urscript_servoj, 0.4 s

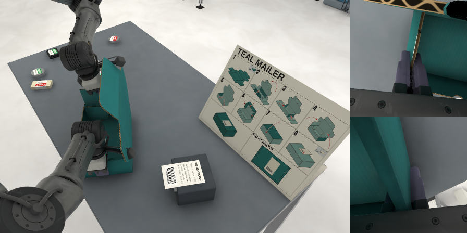R joints 57 32 -107 108 50 -69 86, 349 -110 31, 0 0 -100, 4 -100 0, 9. L joints 53 35 -92 126 37 -100 91, 357 131 144, 25 19 -95, 4 -98 -19, 2. Torso joints 571. Base. Camera 535 -574 751, 6 68 -73, 100 -9 0
servoj([0.9943, 0.5518, -1.8749, 1.8794, 0.8680, -1.2065, 1.5054]) # right
rq_move(230) # right
servoj([0.9219, 0.6136, -1.6055, 2.1955, 0.6506, -1.7529, 1.5901]) # left
rq_move(249) # left
set_torso([0.571])
set_base([0.000, 0.000, 0.0000])

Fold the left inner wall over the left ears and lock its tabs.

servoj([0.9922, 0.5505, -1.8732, 1.8769, 0.8673, -1.2047, 1.5103]) # right
rq_move(255) # right
servoj([0.9301, 0.5681, -1.6332, 2.1606, 0.6533, -1.8403, 1.5821]) # left
rq_move(254) # left
set_base([0.000, 0.000, -0.0001])
